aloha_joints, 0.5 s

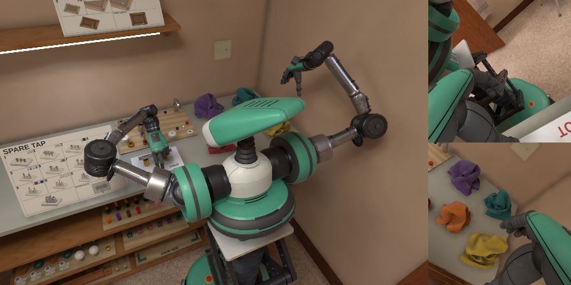R joints 52 108 10 112 113 -97 25, 332 -372 387, 0 0 -100, 100 0 0, 96, tips 15 -12 123, 21 106 124, 4 106 125, -13 107 122, -28 104 102. L joints 134 54 -122 104 135 -109 -135, 375 253 133, -1 -2 -100, 100 -1 -1, 75, tips 15 -2 125, 24 -91 125, 7 -92 126, -10 -40 66, -21 -39 59. Torso joints 211. Base. Camera -439 333 920, 69 -30 -66, -40 -92 0
[2.336, 0.945, -2.132, 1.816, 2.356, -1.910, -2.351, 0.78, 0.015, -0.002, 0.125, 0.024, -0.091, 0.125, 0.007, -0.092, 0.126, -0.010, -0.040, 0.066, -0.021, -0.039, 0.059, 0.907, 1.893, 0.177, 1.963, 1.974, -1.692, 0.428, 1.00, 0.015, -0.012, 0.123, 0.021, 0.106, 0.124, 0.004, 0.106, 0.125, -0.013, 0.107, 0.122, -0.028, 0.104, 0.102, 0.211, 0.000, 0.000, 0.000]

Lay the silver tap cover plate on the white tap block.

[2.347, 0.968, -2.128, 1.818, 2.373, -1.895, -2.300, 0.78, 0.015, -0.002, 0.125, 0.024, -0.091, 0.125, 0.007, -0.092, 0.125, -0.010, -0.040, 0.066, -0.021, -0.039, 0.059, 0.907, 1.893, 0.177, 1.963, 1.974, -1.693, 0.429, 1.00, 0.015, -0.012, 0.123, 0.021, 0.106, 0.124, 0.004, 0.106, 0.125, -0.013, 0.107, 0.122, -0.028, 0.104, 0.102, 0.211, 0.000, 0.000, 0.000]
